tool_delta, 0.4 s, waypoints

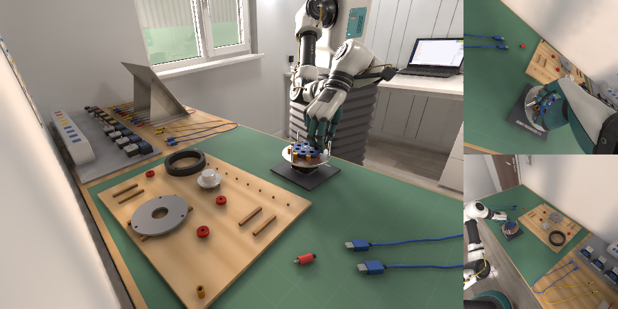R 219 295 567, 0 100 0, -80 0 -60, 24, tips 15 27 124, 24 66 125, 7 66 125, -10 41 60, -22 40 54. Base. Camera 387, -4 48 88, 100 9 0

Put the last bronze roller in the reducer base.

R500500489500500500499t500501500i500501500m500500500r500499506l501499505
